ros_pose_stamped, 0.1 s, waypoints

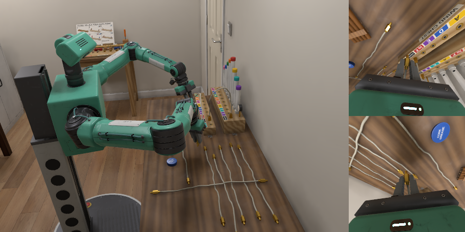R 559 -163 133, 27 11 -96, -68 72 -11, 15. L 626 179 155, 26 -26 -93, 91 39 15, 15. Base. Camera 234 -1280 921, 17 86 -49, 97 -23 -6
right_pose: {position: {x: 0.5591, y: -0.1625, z: 0.1333}, orientation: {x: -0.374, y: 0.916, z: -0.001, w: 0.147}}
right_gripper: {position: 0.0151}
left_pose: {position: {x: 0.6260, y: 0.1793, z: 0.1547}, orientation: {x: 0.550, y: 0.813, z: -0.036, w: 0.186}}
left_gripper: {position: 0.0151}
base: {forward: 0.0000, left: 0.0000, turn_left: 0.000}

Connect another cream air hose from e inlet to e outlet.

right_pose: {position: {x: 0.5673, y: -0.1128, z: 0.1420}, orientation: {x: -0.311, y: 0.930, z: 0.010, w: 0.197}}
right_gripper: {position: 0.0001}
left_pose: {position: {x: 0.6408, y: 0.2240, z: 0.1718}, orientation: {x: 0.454, y: 0.850, z: -0.064, w: 0.261}}
left_gripper: {position: 0.0003}
base: {forward: 0.0005, left: -0.0004, turn_left: 0.000}
